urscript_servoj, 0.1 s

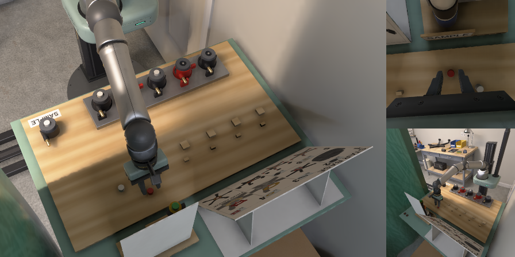R joints 17 64 13 40 -10 64 -9, 790 -162 848, 24 0 -97, -1 -100 0, 33. Torso joints 422. Camera 1214 -358 1988, -41 30 -86, 49 87 7
servoj([0.3002, 1.1126, 0.2199, 0.6940, -0.1660, 1.1122, -0.1613])
rq_move(178)
set_torso([0.422])

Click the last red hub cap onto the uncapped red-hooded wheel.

servoj([0.3029, 1.1180, 0.2176, 0.7247, -0.1664, 1.0765, -0.1597])
